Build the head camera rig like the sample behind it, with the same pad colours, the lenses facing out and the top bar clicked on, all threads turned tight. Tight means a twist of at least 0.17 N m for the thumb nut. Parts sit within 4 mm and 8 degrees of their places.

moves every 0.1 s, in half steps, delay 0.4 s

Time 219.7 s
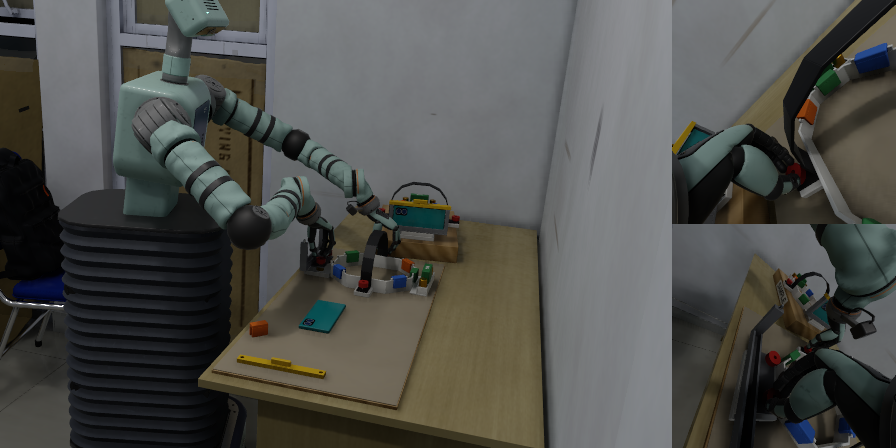C517 R499651671501600499568501574012t513527605i518552606m503551605e464605583 L543655696499600500401499516011t512472604i517448605m503448605e476597759

R496512501502484502500m500502501 L496492499502416500500t500501500
R496512499500542500500t499501500 L498496498500398498500t500499500m499500500
R496512499498586500500i500500499m501504502e476516475 L500500498500402498500t500499500i500499500
R496512499500604500500m501505503e467542483 L502508498502438498500
R496512501500608500500e462566500 L502514498502484498500
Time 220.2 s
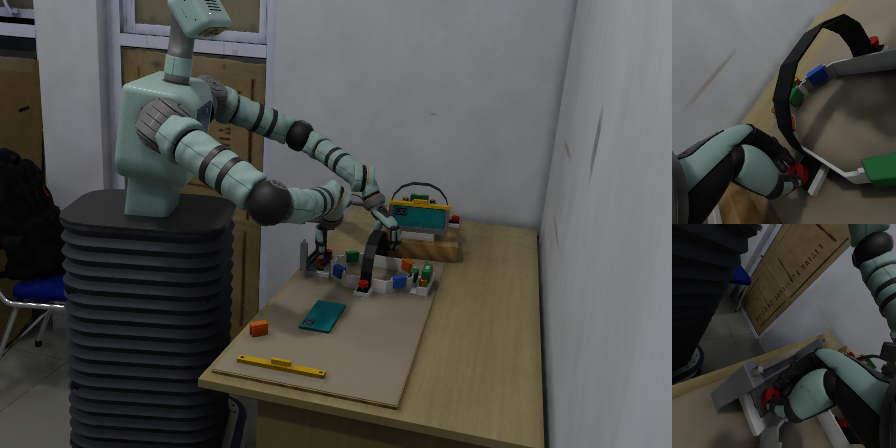C517 R500652671501600500486500599011t513527605i518551606m503549604e472594585 L543654696499600500412499548012t513473605i518449605m504448605e477593763

R496512501502610500500t502501500 L498514502500540500500
R498512502502610500500m500504503 L496514503500586502500m501499501
R498512502502610500500m500504503 L494514503503604504500m501498501
R500508502502604500500t502500500m499505504 L497512505502600502500i500497501e506466529
R498496502500564500500i499500500 L499500504500562500500
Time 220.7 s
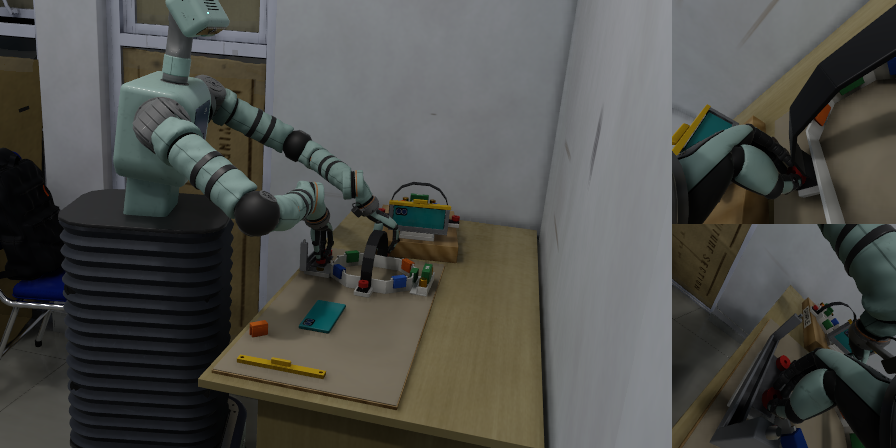C517 R500653671501600499555501584011t511527605i518551605m504550604e466601582 L543655696501600500401501486010t513473605i517450605m503450605e477598754

R498486500500516500500t503500499 L501490504500514500500
R500486498500460502500t501500500 L500490500500460502500i501497502
R498492498500414502500t500499500m500501500 L498492498500418502500i500499501
R493496497500394500500t499499500i501500500m500497498 L497494496502398498500i500501500
R495498497500390500500 L497498496502400498500m499501500
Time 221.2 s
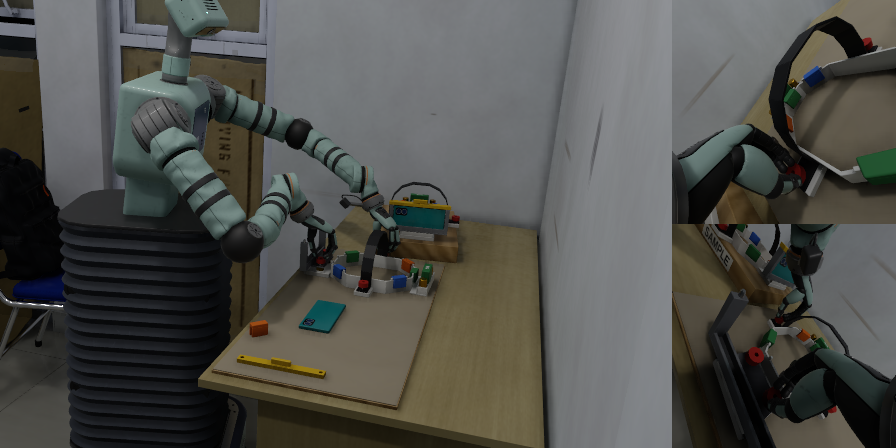C517 R500652671501600499599499511011t513528605i518552605m504551605e458621597 L543655696500600500419500559011t513473605i517450605m504449605e478591763

R498500498500390502500t499500500 L498508498500438498500
R500500498501392504500 L498516500502486498500
R502498500500394502500 L498514502502540500500
R504498501502400502500 L494512503500584502500m500498501e499478545
R503504504504436501500 L495512505500602502500e501468544
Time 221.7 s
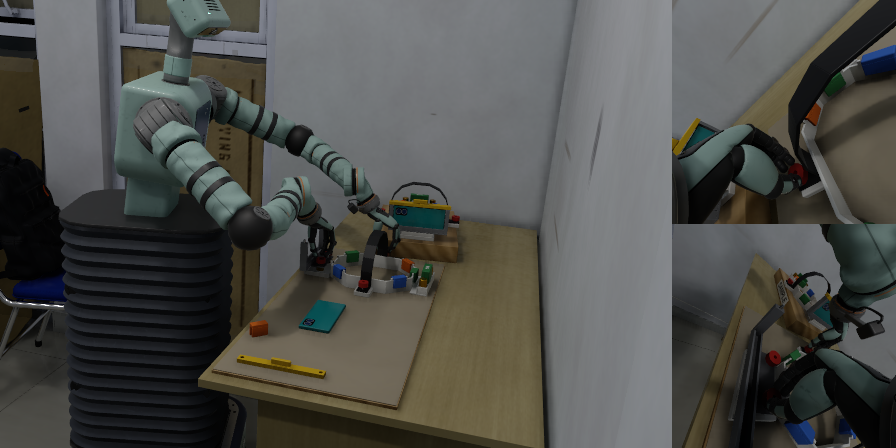C517 R499652671501600498574501567013t513527604i517552605m503553606e464606583 L543654696499600500400499503013t513473605i518448606m504448605e478596756

R501512504502482502500 L497510505500598502500i500501499m501498502e502472528
R500514498498538500500 L496500503500564500500e502480514
R499514496498584500500e478516473 L498488502500520500500t499501500m501498503
R497514496500602500500m500502502e466540479 L498490500500468502500m500498502
R496512499502604500500e461564496 L500494498500424500500
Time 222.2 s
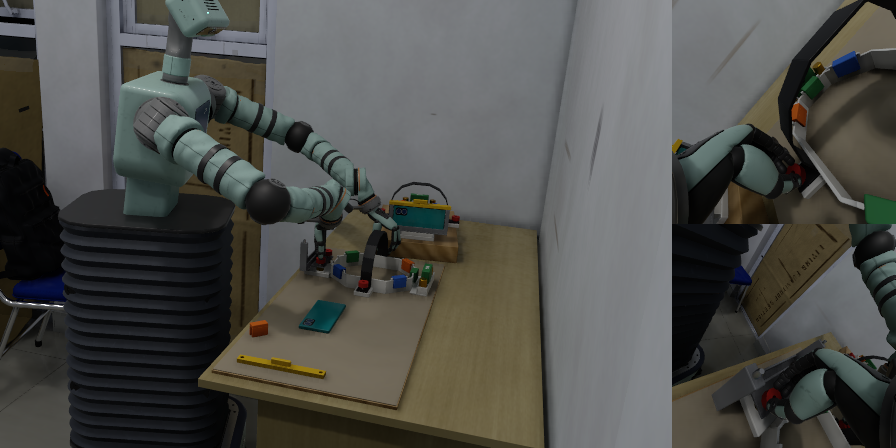C517 R499652671501600500486500599011t513527604i518552605m503551605e472594585 L543655696500600500406500535011t513472604i518448606m503450604e478592761

R498512498502606500500 L502498498500402498500m499501499
R498512498502610500500 L502500498500398498500
R498512500502612500500m500501503 L500506498500430498500m500501499
R498510500502608500500 L500514500
R496500501502574500500t500499501m500502503 L498514500502530500500
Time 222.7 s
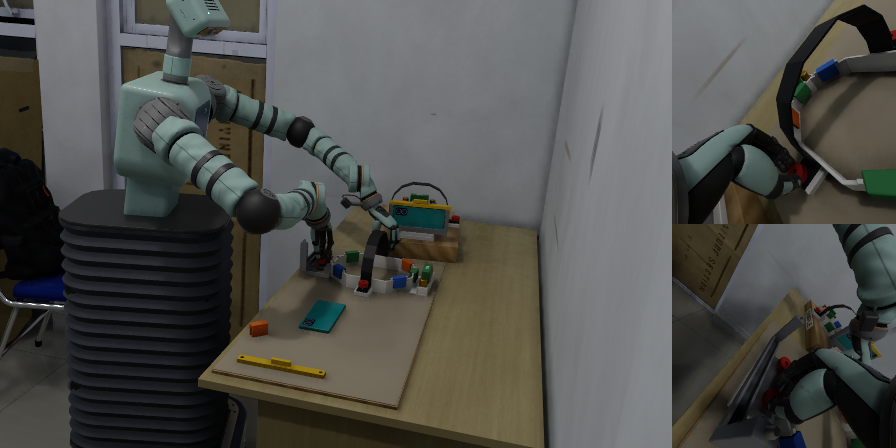C517 R500653671501600498543501590011t512528604i518552605m503551604e467600581 L543654696499600501410499543012t513473605i518449605m504447606e478590762

R496488501m500503503 L496512501502578502500
R498488500500472500500 L494512501500600502500i500499501m500498502e497472547
R500492500500424500500m500499500 L494512501500602502500
R502496498500402500500m500498499 L496502501500572502500
R500498498502394502500m500498498 L496490503
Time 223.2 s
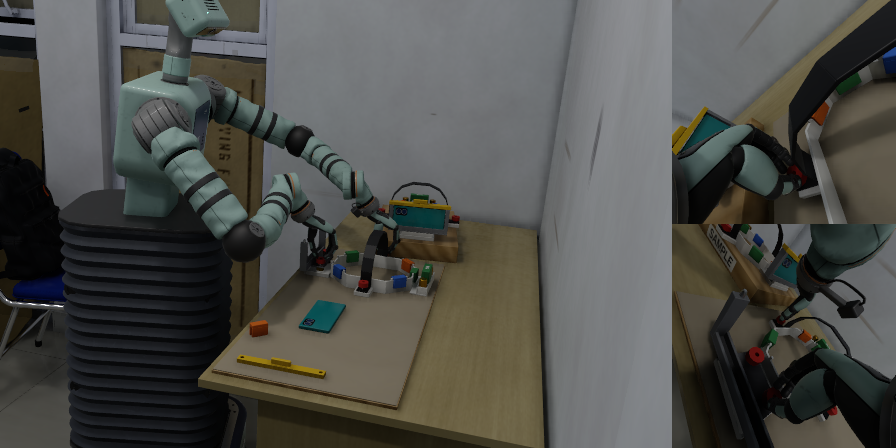C517 R500652671500600499599500512012t513528604i518552605m503552605e459620597 L543655696501600500400501495011t513473604i518449605m504450604e479595756

R498498498502390502500 L496490501500476500500m500497502e494516501
R498496498502392502500 L498492500500428500500m500498501e491536483
R500496498500392502500e537440505 L498496500500402500500m500501500e498536462
R502496498502394500500 L498498500500394498500m500501499
R500496500504424501500 L498506498502424498500
